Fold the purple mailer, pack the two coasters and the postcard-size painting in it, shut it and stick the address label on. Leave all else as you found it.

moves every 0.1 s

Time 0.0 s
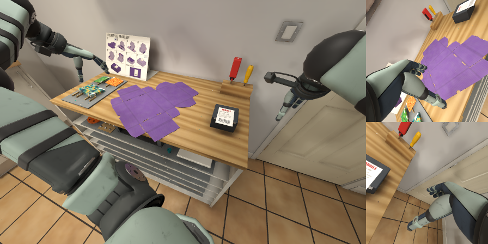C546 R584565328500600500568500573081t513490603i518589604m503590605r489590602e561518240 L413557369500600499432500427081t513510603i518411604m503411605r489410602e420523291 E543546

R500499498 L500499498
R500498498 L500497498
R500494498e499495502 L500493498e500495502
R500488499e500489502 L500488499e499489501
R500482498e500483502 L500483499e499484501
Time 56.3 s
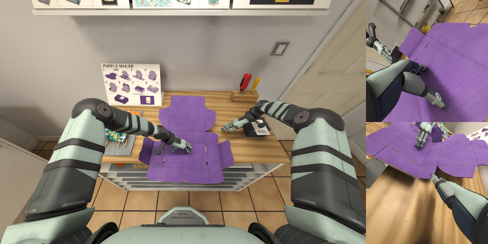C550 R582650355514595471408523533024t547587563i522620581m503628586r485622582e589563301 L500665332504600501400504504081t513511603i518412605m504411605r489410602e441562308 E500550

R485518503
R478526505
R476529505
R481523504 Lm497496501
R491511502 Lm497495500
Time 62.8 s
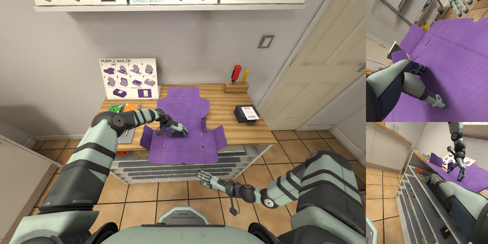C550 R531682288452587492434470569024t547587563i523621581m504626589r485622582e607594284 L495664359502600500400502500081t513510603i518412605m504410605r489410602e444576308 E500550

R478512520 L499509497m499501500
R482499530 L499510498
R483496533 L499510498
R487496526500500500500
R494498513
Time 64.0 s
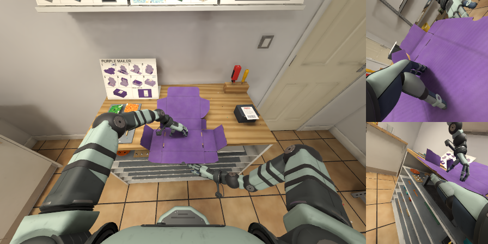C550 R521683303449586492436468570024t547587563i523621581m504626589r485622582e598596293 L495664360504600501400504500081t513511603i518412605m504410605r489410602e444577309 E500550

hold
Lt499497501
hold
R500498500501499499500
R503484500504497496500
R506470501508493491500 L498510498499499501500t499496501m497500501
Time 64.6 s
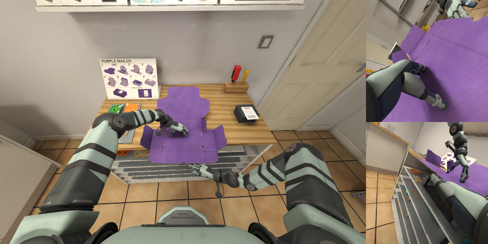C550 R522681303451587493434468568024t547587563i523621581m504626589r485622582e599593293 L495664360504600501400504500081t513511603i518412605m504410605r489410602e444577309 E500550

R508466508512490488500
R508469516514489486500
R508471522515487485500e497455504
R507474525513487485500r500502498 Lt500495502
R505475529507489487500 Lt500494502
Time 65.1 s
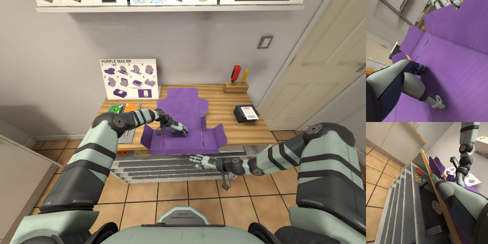C550 R527666312475597508414474545024t547587563i523621581m504626589r486620584e598569296 L495664361504600502400504499081t512512603i518412605m502411606r489410602e444577309 E500550

R503478531500493489500r500502498 Lm500499501
R501482533497495491500r498506492
R500488533497496492500r496508490 Lm501500500
R501495533498497492500r496507491
R500500527498498494500r495506492 Lt502497501m502502500
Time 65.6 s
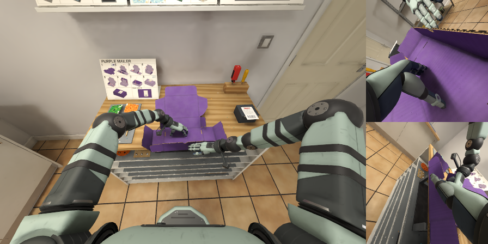C550 R529659327492600503406492534024t547587563i523621581m504626589r492619585e587554300 L495664360503600502400503499081t511510603i518412605m500408605r489410602e444577309 E500550

R499499505500502500500r494506492 Lm502503501
R497498481502505506500r493505492 Lm503503501
R497504468504506509500r492504493 Lt502497501m503504501
R499509465503505508500r492503494 Lm504504501
R511501467498502499500r492502494 Lm504505501
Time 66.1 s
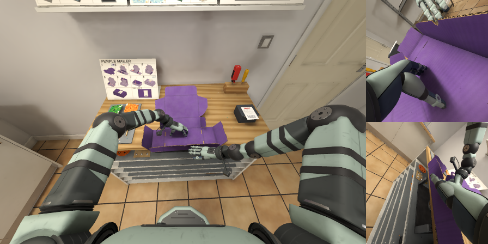C550 R529660318484598507410483539024t547587563i523621581m504626589r485623581e594559297 L495664360503600502400503499081t512510603i518412605m501408605r489410602e444577309 E500550

R524489471492498489500r494499498e505471487 Lt503497501m504505501
R534486480489496484500r496500496 Lt502497501m504505502
R540489489488496482500r502500501 Lm504505502
R543490496488496482500r505499503 Lm503506502
R543489501489496482500r505499504 L497510495498501500500t503497501m503506501
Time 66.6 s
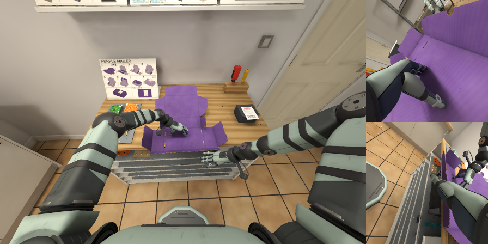C550 R548655308511599490407514534024t547587563i523621581m504626589r482623579e592541291 L495664360503600502400503499081t512510603i518412605m503409605r489410602e444577309 E500550

R542489504489496482500r503498503
R538489506489497483500 Lm503507501
R522492504493498489500
R507497502
hold
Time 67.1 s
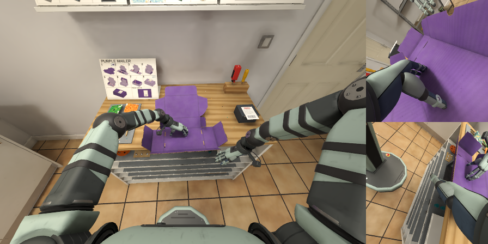C550 R564650310533592477411538526024t547587563i523621581m504627589r485621582e584533290 L495664360503600501400503499081t513511603i518412605m504410605r489410602e444577309 E500550

hold
Lt502496501m501507502
Lt502495501
R498499499
R497500499
Lt503494502
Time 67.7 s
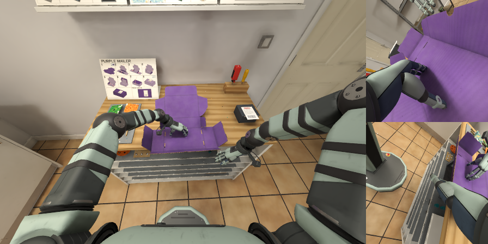C550 R564650310533592478411538526024t547587563i523621581m504627589r485621582e584533290 L495664360503600501400504499081t512511603i518412605m504409605r489410602e444577309 E500550

Lt503494502
Lt503493502m501508502
hold
Lt503492502m500508502
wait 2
Lt503493501m500509501
Lt503494501
Lt503495501
Lt503496500
hold
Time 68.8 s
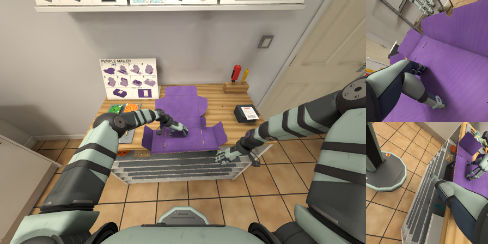C550 R564651310533592478411538526024t547587563i523621581m504627589r485621582e584533290 L495664360503600501400503500081t512510603i518412605m503410605r489410602e444577309 E500550

hold
Lt504495501m501509502
hold
hold
Lm500510502
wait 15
Lt504495501
hold
hold
hold
hold
Lm501510501
hold
hold
Lm500510502
hold
hold
hold
hold
hold
hold
R485510496504504510500 L497511494
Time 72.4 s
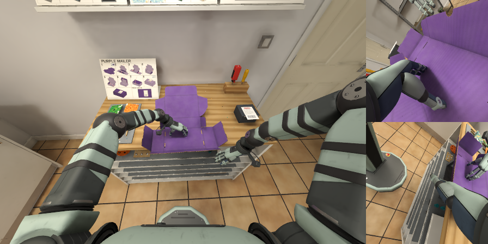C550 R564651310533592478411538526024t547587563i523621581m504627589r485621582e584533290 L495664360504600501400504500081t513511602i518412605m503411605r489410602e444577309 E500550

R470520493507508521500 L497512494
R464524492508509525500 L498513495t505495501
R462525494508509525500 L498514495
R460525497509509524500 Lt505495501m500509501
R459524502509509524500 Lm500508502
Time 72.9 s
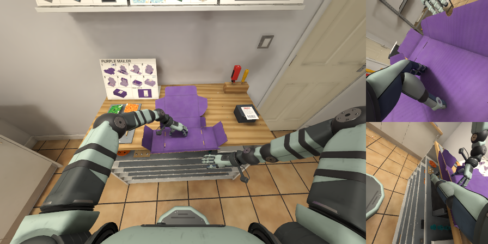C550 R544663307489599489410495542024t547587563i523621581m504627589r485621582e601556292 L495664361504600502400504500081t513511602i518412605m504411605r489410602e444578309 E500550

R460520509507508521500
R465515512505507516500
R477508508503504509500
R491503503 Lm500507502
hold
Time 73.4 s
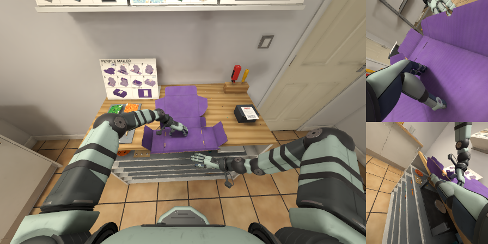C550 R529670311465594499418470549024t547587563i523621581m504627589r485621582e601575294 L495664361504600502400504500081t513511602i518412605m504411605r489410602e444578309 E500550

Lm499507501
hold
Lt504495501
Lm499506502
R500500500
hold
R500500501
hold
Lm499506502
hold
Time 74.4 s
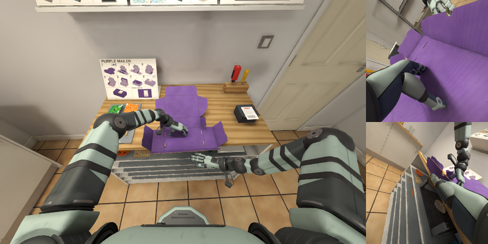C550 R529670311465594499418470549024t547587563i523621581m504627589r485621582e601575294 L495664361504600502400504500081t513511602i518412605m504411605r489410602e444578309 E500550

R502492509506495495500 Lm499505502
R505482520513489488500
R505477527510489486500
R503477529502492488500r500501499e485464505 Lm499505501
R501481531498495490500r499502498
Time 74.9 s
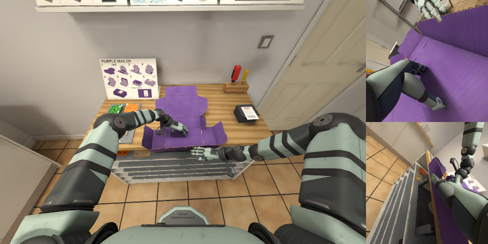C550 R532662321482598507408481533024t547587563i523621581m504627589r487619584e597561296 L495664361504600502400504500081t513511602i518412605m503411606r489410602e444578309 E500550

R500487532497496492500
R499494530497497493500r496504497 Lm499504501
R498499525498498494500r496504496
R499502520498499495500r495503497
R500505516498499496500r495502497
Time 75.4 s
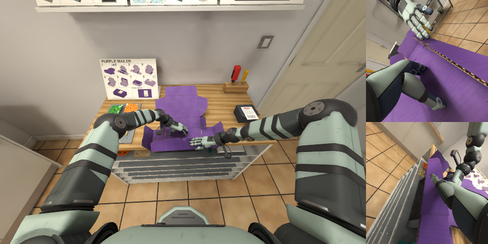C550 R532659335494600502404494527024t547587563i523621581m504627589r490622581e587555301 L495664361503600502400503500081t513511602i518412605m503411605r489410602e445578309 E500550

R499504511499500497500r494502497
R499502505
R500499490501503503500r493500500
R500497474502505508500r493499501
R500502465502506510500r494498502 Lm499504502
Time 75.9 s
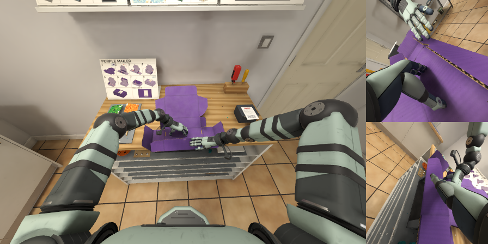C550 R532658331491600504405490529024t547587563i523621581m504627589r485625578e589555299 L495664361503600502400503500081t513510602i518412605m503411605r489410602e445577309 E500550

R500509464502505510500r495498502
R509504467499503502500r497497503
R523492471494499490500
R533487480491496484500r499498502
R539489490490496482500r504500501
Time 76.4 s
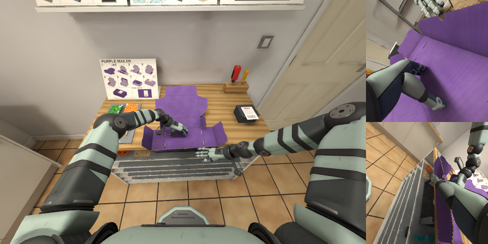C550 R541657315496600499405496531024t547587563i523621581m504627588r480621582e596550293 L495664361504600502400504500081t513510602i518412605m503411605r489410602e444578309 E500550

R543490499490496481500 Lt504496501m499503501
R544490504490496481500r504501500e484474496
R543489507489496482500
R540489509489496482500
R528492507493497487500
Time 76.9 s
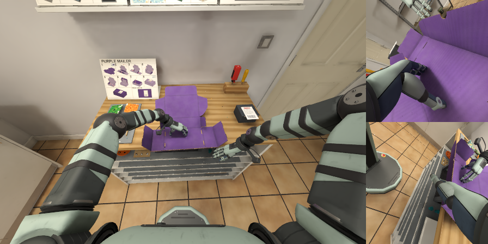C550 R565651316529594482408533521024t547587563i523621581m504627588r485622582e587537292 L495664361504600502400504500081t513510602i518412605m503411605r489410602e444578309 E500550

R511496503497499494500
R502499501
hold
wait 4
Lm500502502
hold
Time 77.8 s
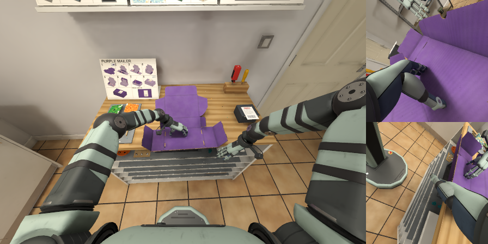C550 R568650317534592480410538520024t547587563i523621581m504627588r485622582e585535292 L495664361503600502400503500081t513510602i518412605m503411605r489410602e444577309 E500550

hold
R499503500 Lm499502501
R497518501
R496529505
R502514522
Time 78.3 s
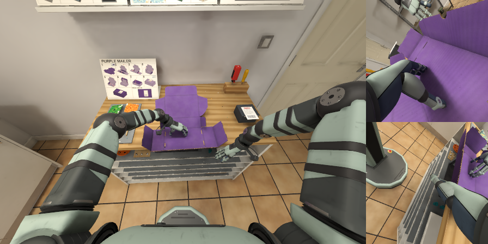C550 R568658319534592479410538520024t547587563i523621581m504627588r485622582e584541296 L495664361504600502400504500081t513510602i518412605m504410605r489410602e444577309 E500550

R507492539
R500482545
R488483541r500497503
R477486533499500500500 Lm499502501
R472490522497501500500r499501497
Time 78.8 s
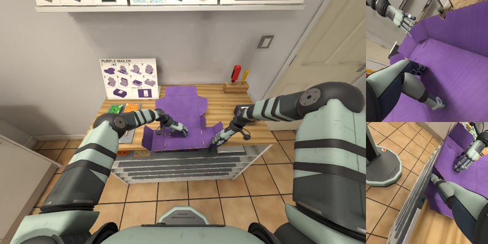C550 R563650339534591479410538519024t547587563i523621581m504626589r486619585e578544300 L495664361503600502400503500081t513510602i518412605m504410605r489410602e444577309 E500550

R471493512497502500500
R472496505497502500500r500503497
R474497499497501500500r500501500
R476499495497501500500i500502497r500500501
R478501490
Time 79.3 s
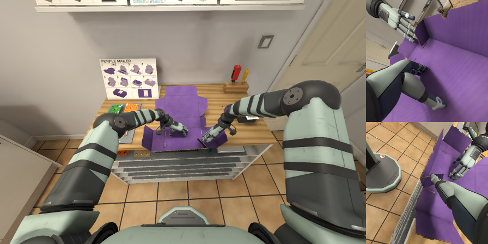C550 R549648339534590472410540519023t547587563i522620583m504627588r485622582e570545302 L495664361503600502400503500081t513510602i518412605m504410605r489410602e444577309 E500550

R482503488
R489503492i501502496
Ri501502496 Lm499502501
Ri501502495
R500500500m500501499
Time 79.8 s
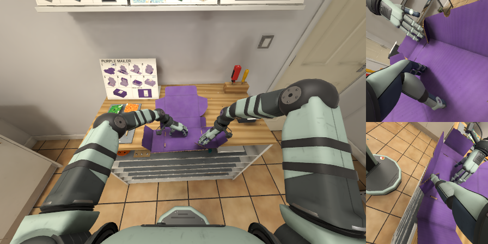C550 R545649336534590472410540520024t547587563i522620582m504627588r485622582e568544302 L495664361503600502400503500081t513510602i518412605m503410605r489410602e445577309 E500550

hold
Rm500502497
Ri501501498m500501498
hold
Ri501501500m500500499
hold
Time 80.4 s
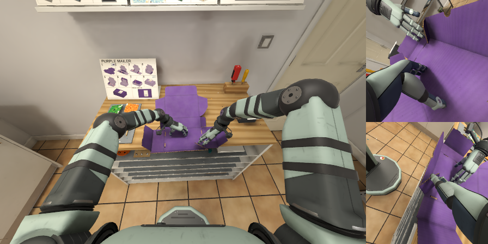C550 R545649336534590472410540520024t547587563i523621578m504626590r485622582e568544302 L495664361503600502400503500081t513510602i518412605m503410605r489410602e445577309 E500550

Ri501500501m500501499
Rm500501499
R500493499
R500477495i500499501m500501498
R503466490i500499501e509475485
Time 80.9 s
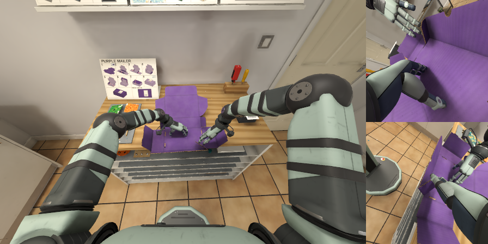C550 R545644335534590472410540520024t547587563i523621579m504626590r485622582e569540300 L495664361503600501400503500081t513510602i518412605m504410605r489410602e444577309 E500550

R510466487i500499502 Lm498501501
R520474485500501501500i500498503m500504495
R530487482500503503500i500499502
R536499478502506507500i500501500
R537507474506511512500i500501499
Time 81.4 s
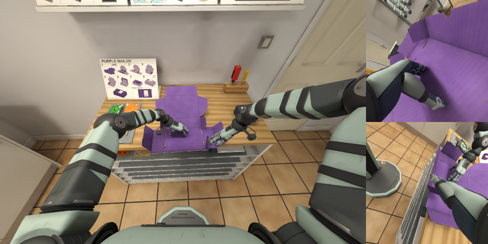C550 R559634325525593473409532527024t547587563i523621581m504626589r485622582e583530289 L495664361503600501400503500081t512510602i518412605m503410605r489410602e445577309 E500550

R536511472508515516500
R533515471508516517500
R525525475508515517500
R513539482508515517500 Lm499502501
R503548489507515516500
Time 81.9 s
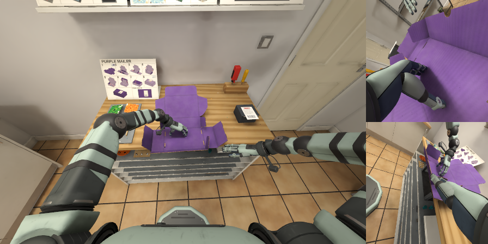C550 R571649313487598487417496555024t547587563i523620581m504626589r485622582e613543271 L495664361503600502400503500081t512510602i518412605m503410605r489410602e444578310 E500550

R496548494507514515500e530561487
R493545496507513514500
R492541498506513513500 Lm499501501
R492536500506512512500e501546508
R491534502506510511500e491543518
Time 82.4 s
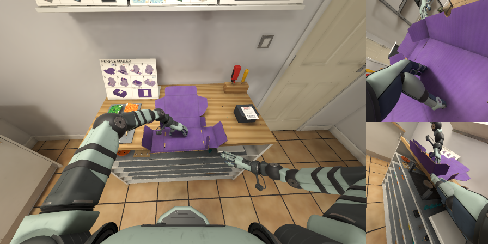C550 R567670311463593502434473570024t547587563i523620581m504626589r485622582e622573269 L495664361503600502400503500081t513510602i518412605m503410605r489410602e444577309 E500550

R489536506504506507500
R489536510502503504500 Lm500501501
R487523516501502502500
R487507521
R487498524
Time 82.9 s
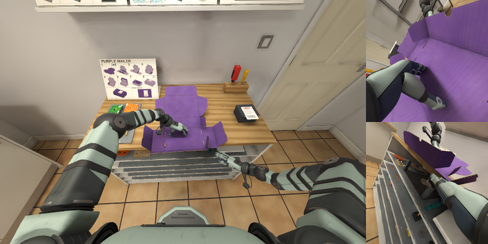C550 R561683320457590508441465573024t547587563i523620581m504626589r485622582e614589278 L495664361503600502400503500081t513510602i518412605m504410605r489410602e444577309 E500550

R489496523500499499500
R496488517502497497500 Lm499501501
R503479509504493495500
R506475507506489492500
R505474509508486490500
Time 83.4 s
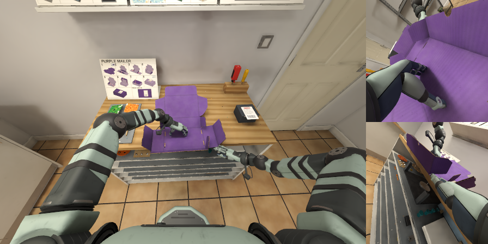C550 R561674327464593510429466562023t547587563i523620581m504625591r485622582e613581282 L495664361503600502400503500081t513510602i518412605m504410605r489410602e444577309 E500550

R500475510507485490500m500504495
R494476509506485491500m500505493 Lm499501501
R488479506503490493500m501507491
R484484501500496495500m501507490e495482504
R482488499498498497500m501508489
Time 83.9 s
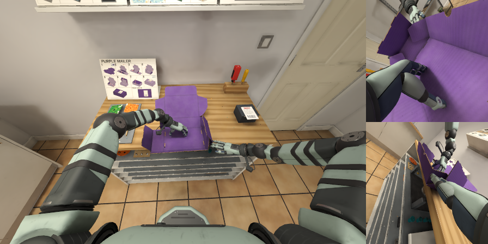C550 R557664329476597510415474547022t547587563i523620581m502624592r485622582e610567285 L495664361503600501400503500081t513510602i518412605m504410605r489410602e444577309 E500550

R485493499498499498500m502508489
R499501501501500501500m503508488
R516509502502500504500m503507489
R528507501500502501500m503505490
R533498500498505496500m502501496
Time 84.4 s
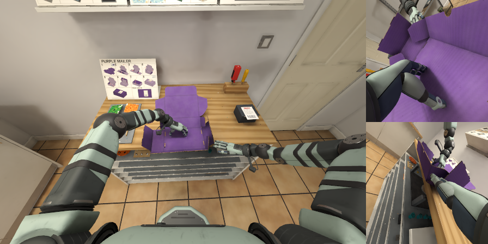C550 R564665330476597510417474549026t547587563i523620581m505631583r485622582e611568283 L495664361503600502400503500081t513510602i518412605m504410605r489410602e444577309 E500550

R533489500497507493500m501502493
R530482500496507492500m499500499
R522472501496507493500m499499503
R514464501496506493500m499498505
R509459501496506492500m499498504
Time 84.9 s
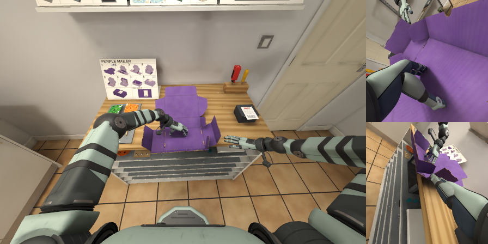C550 R577651330490599506421489560025t547587563i523620581m504630583r485622582e614552275 L495664361503600502400503500081t513510602i518412605m503410605r489410602e444578309 E500550

R507460502496507492500m499498503
R504475501e496478489
R501491501m500500501
hold
hold
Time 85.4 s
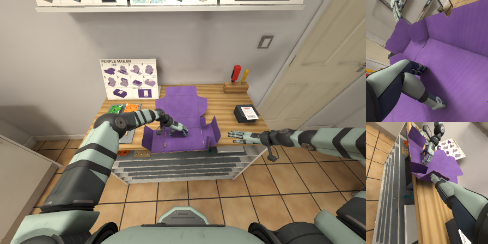C550 R579642330496600504424494565025t547587563i523620581m504629585r485622582e613542271 L495664361503600502400503500081t513510602i518412605m503410605r489410602e444578309 E500550

R499500500
Lm498501502
hold
hold
hold
Lm499501501
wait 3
Lm499501500
hold
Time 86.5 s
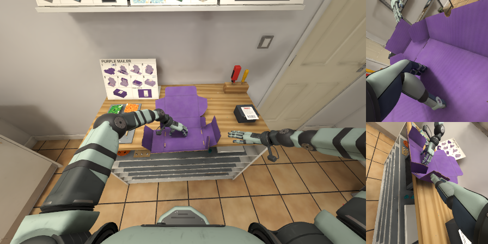C550 R579642330496600504424494564025t547587563i523620581m504629586r485622582e613542271 L495664361503600502400503500081t513510602i518412605m503410605r489410602e444578309 E500550

hold
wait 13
Lm499501502
hold
hold
Ri500500501
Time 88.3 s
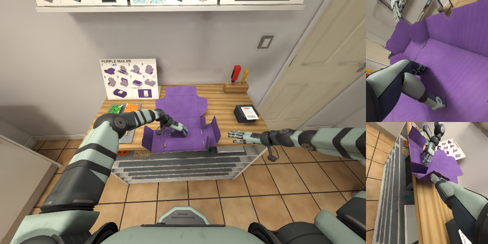C550 R579642330496600504424494564025t547587563i523620581m504629586r485622582e613542271 L495664361504600502400504500081t513510602i518412605m503410606r489410602e444578309 E500550

Rt509494504i499496505m500498502
Rt519473517i497489511m500492508r501495504 Lm499501501
Rt512447532i496477518m500479515r502488511
Rt484428538i496477516m500468516r503478516
Rt451426526i498484510m500470511r503475515
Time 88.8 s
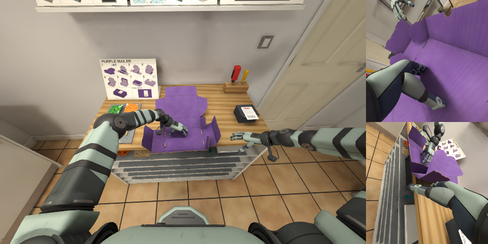C550 R579642330496600504424494564059t554528599i518598600m504602603r488605596e613542271 L495664361504600502400504500081t513510602i518412605m503410606r489410602e444578309 E500550

Rt457450511i499488506
Rt470473499r501489504
Rt488489497r501496501 Lm499501500
Rt494496499
hold
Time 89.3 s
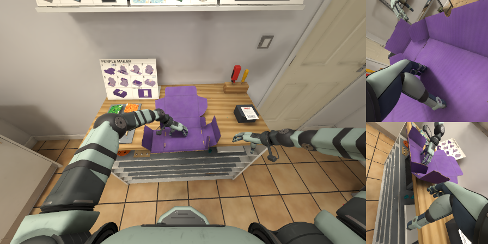C550 R579642330496600504424494564081t514489603i518589604m504590605r490590602e613542270 L495664361503600502400503500081t513510602i518412605m503410605r489410602e444578309 E500550

Rt499500500
hold
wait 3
R494503501500510504500 L498505494
R489507502500519509500 L498496494
R487507502500523511500 L499487496
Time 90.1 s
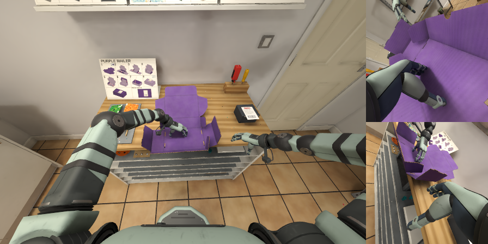C550 R576644330488599505438489577081t513490603i518589604m504590605r490590602e615545267 L495663359503600500400503500081t516507603i518412605m502411605r489410602e444575308 E500550

R486505501500523511500 L499477498501500499500t499492503i500502500m501502500r500503500
R484505500500523511500 L496464497504502500500t497489502i500505501m501505500r500507500
R484506501501522511500 L492455498507505502500t497487501i500508501m501508500r500509500
R484506503501522511500 L483456503508506502500t498490500i500508500m501510500r500510500
R484506504500522511500 L473465509508506502500t499492500m500510500r500511500
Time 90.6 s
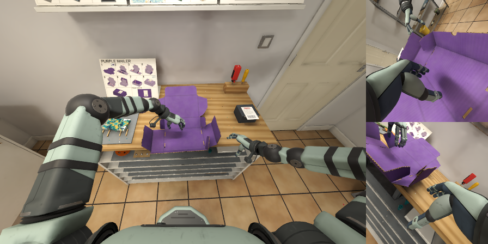C550 R567647332471595514479480596081t513490603i518589604m504590605r490590602e619554267 L489643361501599510400500507058t513493605i517424607m504421605r489421602e439558306 E500550

R483505506500523512500 L463480515508506502500t500498500i500502498m500511500r500511500
R483504507500523512500 L456492520508507503500t500499500i500503499m500510500r500506500
R482504507500522511500 L454499521508507503500t500499499i500507499m500505499r500506500
R482504507501522511500 L457501519508506502500i500503500m500504500
R483504507501522511500 L473501511505503501500t500498500i500503500
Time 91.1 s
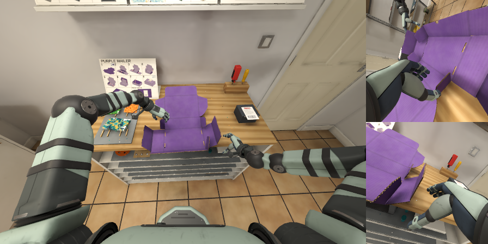C550 R559650336460588527521480596081t513490603i518589604m504590605r490590602e617563275 L469640371499597524402494517047t513490604i517430605m503431605r489431602e432558304 E500550

R484503508500521510500 Lt500495500i500503500m500502500
R490501505500513506500 Lt501481497i500512499m500505499
Lt500501500i500501500m500499500
Lt500505500i500499500m500499500
R500500498501500500500
